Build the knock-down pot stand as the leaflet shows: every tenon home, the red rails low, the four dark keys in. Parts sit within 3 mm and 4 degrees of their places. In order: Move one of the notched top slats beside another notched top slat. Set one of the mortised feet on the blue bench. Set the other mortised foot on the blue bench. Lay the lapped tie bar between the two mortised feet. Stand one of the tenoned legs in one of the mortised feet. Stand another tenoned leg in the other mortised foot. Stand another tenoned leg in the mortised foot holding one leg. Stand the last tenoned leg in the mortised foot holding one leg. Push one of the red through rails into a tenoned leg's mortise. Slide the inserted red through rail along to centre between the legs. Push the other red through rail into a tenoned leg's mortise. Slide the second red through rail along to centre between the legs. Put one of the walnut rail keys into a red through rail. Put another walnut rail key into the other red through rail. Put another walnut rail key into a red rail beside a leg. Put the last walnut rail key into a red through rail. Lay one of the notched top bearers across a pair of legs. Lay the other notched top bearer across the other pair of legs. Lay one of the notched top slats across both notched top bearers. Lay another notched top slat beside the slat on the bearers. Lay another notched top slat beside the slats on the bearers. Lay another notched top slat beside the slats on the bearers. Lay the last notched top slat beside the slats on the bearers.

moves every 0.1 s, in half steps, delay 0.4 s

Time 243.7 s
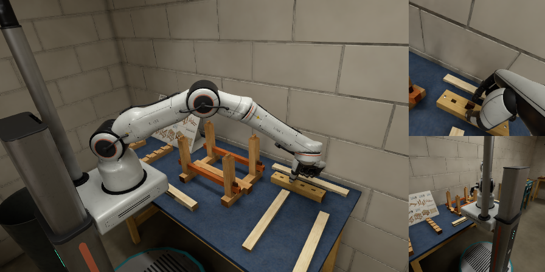C528 R590682473481597518568500573007t530542677i530590678m508550603r487547596l472547588e496564435

Rt500518498i500485495
Ri500485495
Ri500485494
Rt501511498i500486494
Rt501517496i499486494
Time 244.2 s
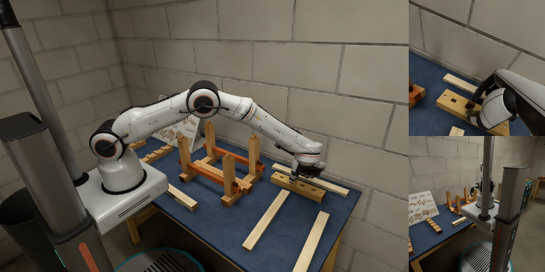C528 R590682473481597518568499573004t530544677i530589678m508550603r487547596l472547588e496565435

Rt501523493i498486494
Rt501527490
Rt502526490
Rt503526489i499484493
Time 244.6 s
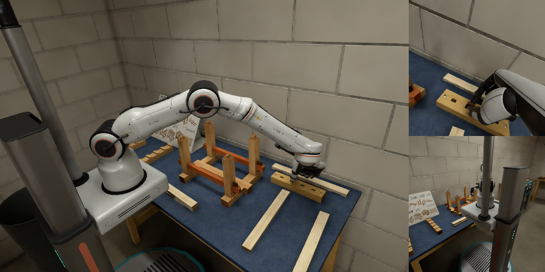C528 R590682473481597518568499573000t530553677i531577675m508550603r487547596l472547588e496564435

hold
hold
R498482500
R498468500
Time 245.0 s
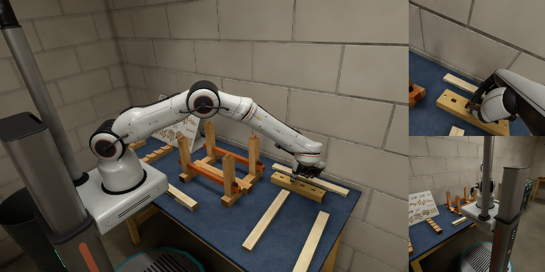C528 R590682473481597518568500573000t529557677i530580676m508550603r487547596l472547588e496565435

R498456500
R496454499
R498458499
R498462500
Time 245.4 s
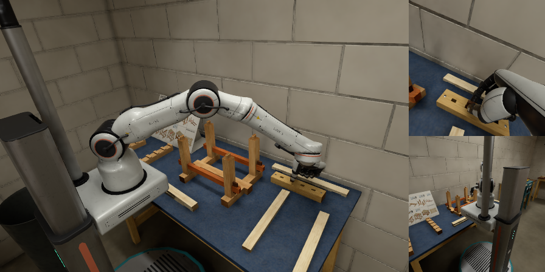C528 R590681473481597518568500573000t530558676i532581676m508550603r487547596l472547588e496564435

R496478501
hold
hold
hold
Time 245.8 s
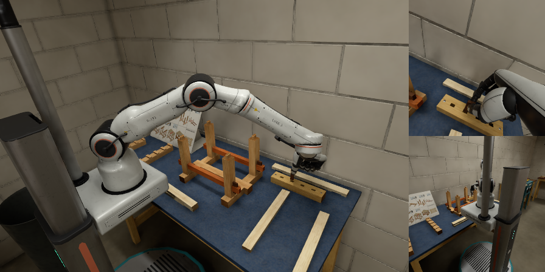C528 R590672473482597518568499573000t530558676i532581676m508550603r487547596l472547588e494558435

R490474500500496502500
R478450501500492502500
R462432503501488504500
R446428505501482506500
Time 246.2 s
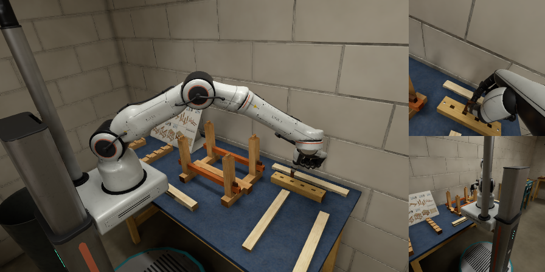C528 R590670473482597518568499573000t530558676i532581676m508550603r487547596l472547588e493557435

R435424505502476508500
R430420506502472508500
R428418509502470508500
R428420509502468510500
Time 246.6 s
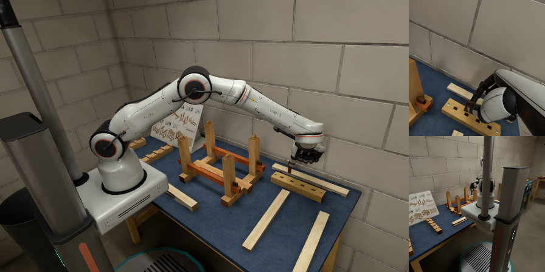C528 R585661473479596518564500577000t530558676i532581676m508550603r487547596l472547588e490551435

R425422512502466510500
R425424514504464509500
R426428517504464509500
R428434519502464510500
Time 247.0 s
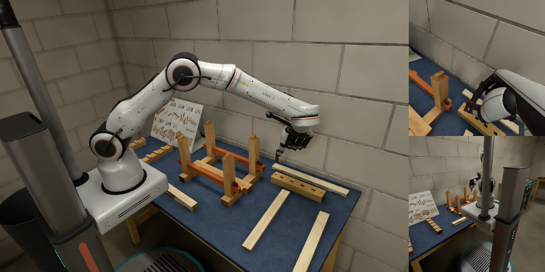C528 R571645475473595514549501587000t530558676i532581676m508550603r487547596l472547588e483540435

R431442520502464510500
R433448522504462509500
R436452523504462509500
R438456523504464509500
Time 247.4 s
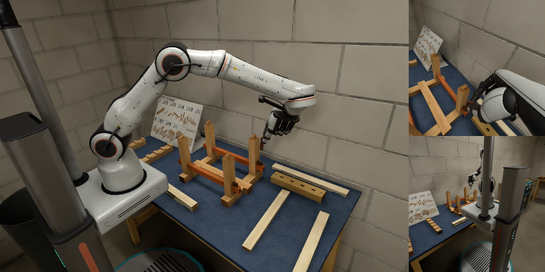C528 R555629477466594508525501597000t530558676i532581676m508550603r487547596l472547588e477533437

R440462524504464509500
R442464524504464507500
R442466526504464507500
R444470525504464507500
